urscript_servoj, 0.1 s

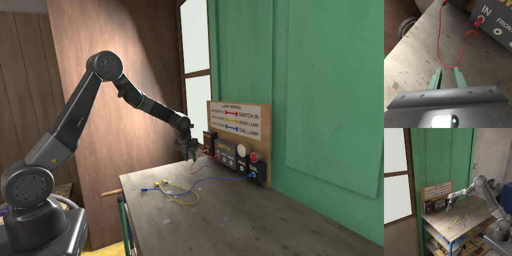R joints -25 46 74 16 39 -37, 648 237 93, 26 32 -91, 78 -63 0, 30. Torso joints 484. Base. Camera 354 -707 450, 31 93 -20, 94 -33 -7
servoj([-0.4278, 0.8109, 1.2911, 0.2837, 0.6767, -0.6498])
rq_move(185)
set_torso([0.484])
set_base([0.000, 0.000, 0.0000])

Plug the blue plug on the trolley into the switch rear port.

servoj([-0.4040, 0.7803, 1.3486, 0.3876, 0.7095, -0.9066])
set_base([0.000, 0.000, -0.0002])
